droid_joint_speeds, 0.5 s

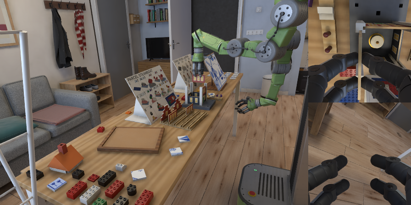R joints 80 -38 52 21 113 -66 -71, 322 -364 636, 88 -22 -42, 5 -84 55, 29, tips 18 -23 147, 18 22 147, -18 22 147, -18 -22 147. L joints -28 22 59 27 52 -137 -10, 554 -55 960, 0 1 -100, 1 100 1, 0, tips 19 7 147, 18 -7 147, -18 -7 146, -18 7 146. Torso joints 715. Base. Camera 130 1302 1278, 47 -81 -34, -87 -48 -7

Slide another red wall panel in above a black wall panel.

[0.00, 0.00, 0.00, 0.00, 0.00, 0.00, 0.00, 0.76, 0.000, 0.000, 0.000, 0.000, 0.000, 0.000, 0.000, 0.000, 0.000, 0.000, 0.000, 0.000, 0.00, -0.02, -0.03, 0.03, -0.03, 0.04, -0.03, 1.00, 0.000, 0.000, 0.000, 0.000, -0.002, 0.000, 0.000, 0.000, 0.000, 0.000, -0.001, -0.003, 0.000, 0.000, 0.000, 0.000]
